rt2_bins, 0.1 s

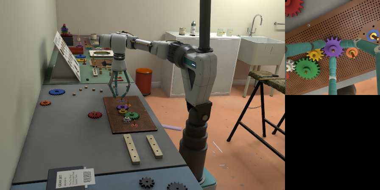R 422 -168 87, 0 1 -100, -88 -48 -1, 32, tips 0 -22 199, 19 12 199, -20 12 199. Base. Camera 795 1099 625, -35 -86 -37, -93 35 6

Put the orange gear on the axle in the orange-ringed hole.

0 145 120 129 129 127 113 206 128 128 128 128 128 128 128 128 128 128 128 128
